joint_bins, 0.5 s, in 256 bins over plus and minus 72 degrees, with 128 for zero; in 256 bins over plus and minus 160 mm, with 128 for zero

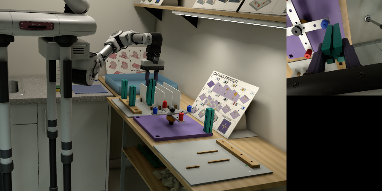R joints -41 113 67 124 58 95 7, 544 -166 245, 0 0 -100, -99 11 0, 32. Torso joints 687. Base. Camera -265 -1623 644, 45 85 -27, 89 -45 6

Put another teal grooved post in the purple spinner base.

166 127 138 113 136 128 107 0 128 128 128 128
